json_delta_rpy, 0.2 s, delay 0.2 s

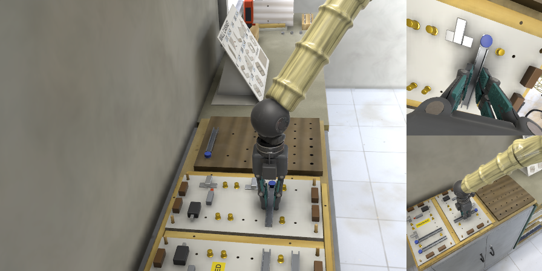R 701 -33 53, 0 0 -100, -99 14 0, 16. Base. Camera 770 836 777, 8 -85 -52, -100 -4 -9

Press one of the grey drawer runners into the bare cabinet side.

{"arm": {"rotation": {"roll": -0.1, "pitch": 0.1, "yaw": 0.0}, "grip": 0.28}}
